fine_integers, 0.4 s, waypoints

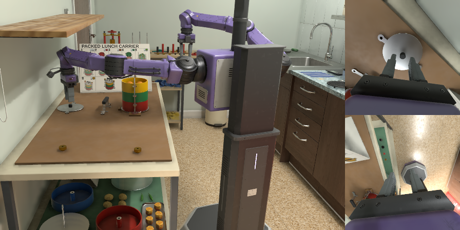R 555 34 233, 0 0 -100, -18 -98 0, 39. L 420 708 63, 0 0 -100, 97 23 0, 36. Base. Camera -1227 800 536, 88 -34 -33, -35 -93 2
55499,3410,23280,-31250,2819,-33,3938,42004,70798,6314,19455,24613,28,3577,0,0,0

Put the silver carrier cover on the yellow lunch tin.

55492,3403,23283,-31250,2818,-32,3938,42066,70791,3003,19456,24617,35,3577,2,0,-1
